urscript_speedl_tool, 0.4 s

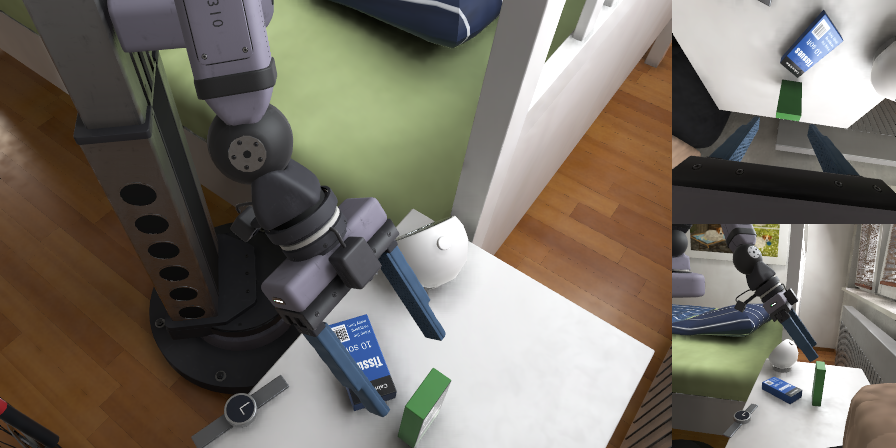R 62 574 234, 50 76 -41, 62 1 78, 90. Camera 1391, -1 81 58, 100 1 0

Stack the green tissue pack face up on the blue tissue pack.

speedl(in_tool([0.002, 0.005, 0.018, 0.00, 0.00, 0.00]), a=5)
rq_move(76)
